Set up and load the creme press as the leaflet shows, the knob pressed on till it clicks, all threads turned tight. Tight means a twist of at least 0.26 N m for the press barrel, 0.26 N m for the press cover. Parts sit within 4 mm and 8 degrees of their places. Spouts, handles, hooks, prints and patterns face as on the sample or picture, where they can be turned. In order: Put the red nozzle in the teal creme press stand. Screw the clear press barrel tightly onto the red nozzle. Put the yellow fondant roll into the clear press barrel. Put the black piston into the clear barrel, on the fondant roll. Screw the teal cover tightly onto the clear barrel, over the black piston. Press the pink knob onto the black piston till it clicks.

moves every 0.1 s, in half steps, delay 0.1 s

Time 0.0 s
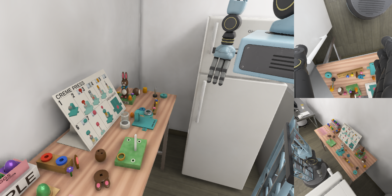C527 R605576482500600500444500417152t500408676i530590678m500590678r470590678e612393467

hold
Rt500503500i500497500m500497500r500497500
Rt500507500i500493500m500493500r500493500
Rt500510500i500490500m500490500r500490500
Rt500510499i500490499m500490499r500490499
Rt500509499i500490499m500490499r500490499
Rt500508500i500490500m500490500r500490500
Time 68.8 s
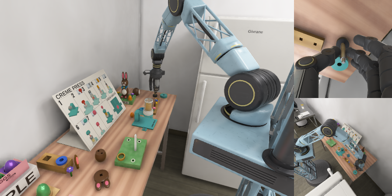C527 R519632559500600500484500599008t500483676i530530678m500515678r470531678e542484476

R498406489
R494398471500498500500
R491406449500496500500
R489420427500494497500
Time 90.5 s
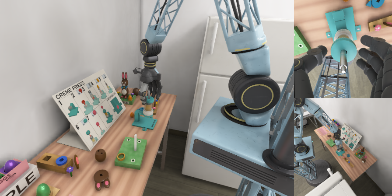C527 R506606464501600499536500593070t500452676i530545678m500546678r470545678e547443410

R502498501499398502500
R502498501499400502500
R502500501500400500500
R501502498500400500500
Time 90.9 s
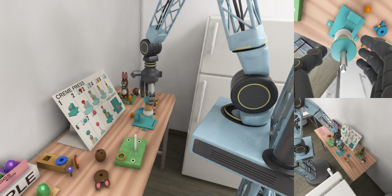C527 R506605464501600500465500594070t500452676i530545678m500546678r470545678e552442415

R500500500500402500500
R502500501500402500500
R502500501500402500500
R500500500497402500500
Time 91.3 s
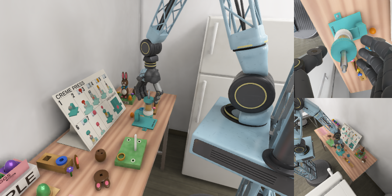C527 R506606464501600501412500548070t500452676i530545678m500546678r470545678e556442419

R499500502497402500500
R499500502500400500500
R500500500500400500500
R500498500500400500500
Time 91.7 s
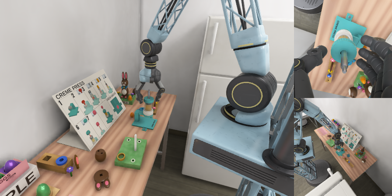C527 R506606464500600500402500479070t500452676i530545678m500546678r470545678e559442424

R500500500500402500500
R500500500500402500500
R498500499500402500500
R500500500498400499500
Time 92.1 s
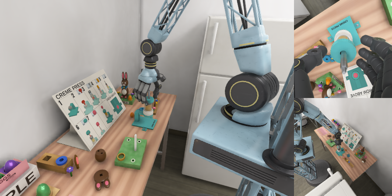C527 R506606464500600501440501420070t500452676i530545678m500546678r470545678e563442428

R502500501498400499500
R500500500499402502500e515504521
R500500500499402502500
R500500500500400500500
